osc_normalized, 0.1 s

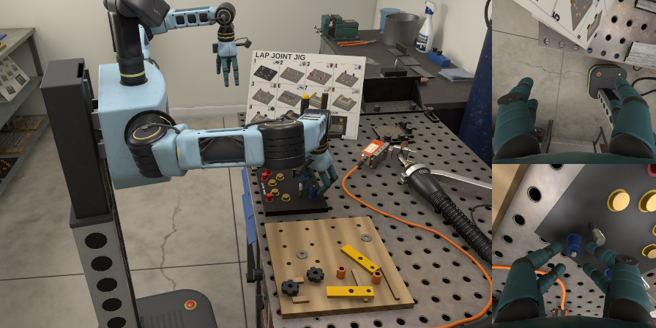R 520 -114 48, 11 7 -99, -56 83 0, 31, tips 18 -24 131, 19 23 131, -19 21 130, -19 -21 130. L 387 418 207, 0 0 -100, 0 -100 0, 112, tips 19 66 131, 19 -66 131, -19 -66 131, -19 66 131. Base. Camera 47 -1071 777, 22 82 -53, 96 -27 -1

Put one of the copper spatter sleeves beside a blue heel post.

[-0.003, -0.012, 0.076, 0.000, 0.000, 0.000, 0.45, 0.000, 0.000, 0.000, 0.000, 0.000, 0.000, 0.000, 0.000, 0.000, 0.000, 0.000, 0.000, 0.000, 0.000, 0.000, 0.000, 0.000, 0.000, -1.00, 0.000, 0.000, 0.000, 0.000, 0.000, 0.000, 0.000, 0.000, 0.000, 0.000, 0.000, 0.000, 0.000, 0.000, 0.000]
